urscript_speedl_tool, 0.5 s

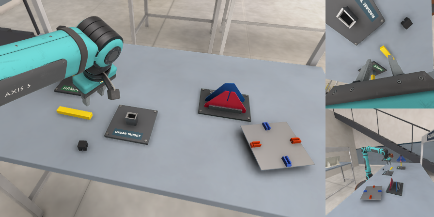R -203 445 474, -30 93 23, -60 0 -80, 47. Base. Camera 557, 1 72 69, 100 -1 0

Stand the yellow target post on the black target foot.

speedl(in_tool([-0.046, 0.035, 0.060, -0.05, 0.60, -0.31]), a=5)
rq_move(147)
set_base([0.000, 0.000, 0.000])
